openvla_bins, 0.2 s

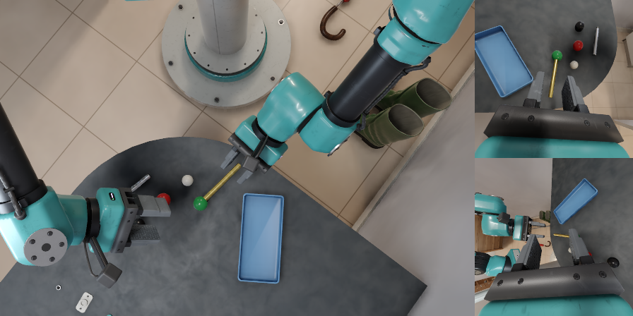R -138 106 720, 83 9 55, -38 82 43, 50. L 0 21 851, -54 63 56, -73 -68 7, 34. Camera 1759, 0 -10 -100

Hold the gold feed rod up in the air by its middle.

139 136 128 140 127 123 135 119 134 140 132 130 132 91
